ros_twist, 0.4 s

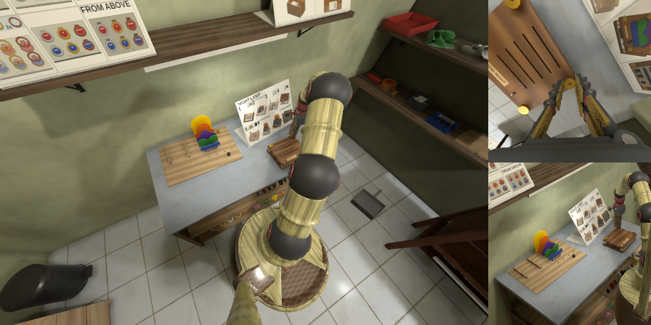R 507 -472 82, 0 0 -100, 87 -49 -1, 24. Base. Camera 36 152 874, 47 -26 -85, -49 -87 0

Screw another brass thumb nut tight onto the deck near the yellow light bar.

twist: {linear: {x: -0.001, y: 0.001, z: -0.001}, angular: {x: 0.00, y: 0.00, z: -2.19}}
gripper: {position: 0.021}
cmd_vel: {linear: {x: 0.000, y: 0.000}, angular: {z: 0.000}}
